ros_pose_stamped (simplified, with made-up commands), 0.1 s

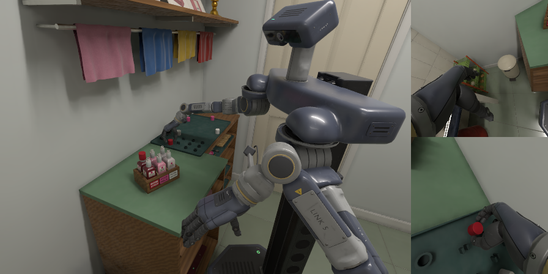R 494 -599 36, 0 0 -100, 98 17 0, 41, tips 15 19 124, 23 75 126, 7 75 125, -10 40 66, -21 39 59. L 293 293 264, 0 0 -100, -100 0 0, 96, tips 15 12 123, 21 -106 124, 4 -106 125, -13 -107 122, -28 -104 102. Base. Camera 343 619 678, -6 -89 -45, -100 5 4
right_pose: {position: {x: 0.4937, y: -0.5994, z: 0.0365}, orientation: {x: -0.643, y: -0.766, z: 0.000, w: 0.003}}
right_gripper: {position: 0.0409}
right_thumb: {thumb_x: 0.0153, thumb_y: 0.0187, thumb_z: 0.1244}
right_index: {index_x: 0.0234, index_y: 0.0746, index_z: 0.1257}
right_middle: {middle_x: 0.0065, middle_y: 0.0745, middle_z: 0.1250}
right_ring: {ring_x: -0.0102, ring_y: 0.0399, ring_z: 0.0658}
right_little: {little_x: -0.0212, little_y: 0.0392, little_z: 0.0591}
left_pose: {position: {x: 0.2934, y: 0.2926, z: 0.2645}, orientation: {x: 0.707, y: -0.707, z: -0.001, w: 0.000}}
left_gripper: {position: 0.0960}
left_thumb: {thumb_x: 0.0151, thumb_y: 0.0120, thumb_z: 0.1231}
left_index: {index_x: 0.0211, index_y: -0.1057, index_z: 0.1242}
left_middle: {middle_x: 0.0040, middle_y: -0.1062, middle_z: 0.1253}
left_ring: {ring_x: -0.0125, ring_y: -0.1069, ring_z: 0.1215}
left_little: {little_x: -0.0281, little_y: -0.1044, little_z: 0.1022}
base: {forward: 0.0000, left: 0.0000, turn_left: 0.000}

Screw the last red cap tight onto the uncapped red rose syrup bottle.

right_pose: {position: {x: 0.4928, y: -0.6003, z: 0.0366}, orientation: {x: -0.643, y: -0.766, z: 0.000, w: 0.003}}
right_gripper: {position: 0.0410}
right_thumb: {thumb_x: 0.0158, thumb_y: 0.0186, thumb_z: 0.1244}
right_index: {index_x: 0.0239, index_y: 0.0750, index_z: 0.1257}
right_middle: {middle_x: 0.0061, middle_y: 0.0750, middle_z: 0.1250}
right_ring: {ring_x: -0.0103, ring_y: 0.0403, ring_z: 0.0651}
right_little: {little_x: -0.0215, little_y: 0.0392, little_z: 0.0585}
left_pose: {position: {x: 0.2930, y: 0.2926, z: 0.2645}, orientation: {x: 0.707, y: -0.707, z: 0.000, w: 0.000}}
